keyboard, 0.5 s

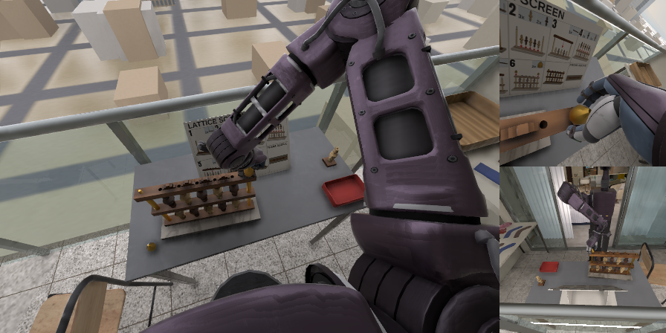R -6 441 303, -5 100 -6, 56 8 83, 37, tips 12 15 104, 20 64 105, 5 63 105, -8 34 56, -18 33 50. Base. Head -15 54. Camera 722, 0 81 58, 100 0 0

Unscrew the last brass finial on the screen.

> d1 x6 thumb 0 5 0 index 0 -4 0 middle 0 -5 0
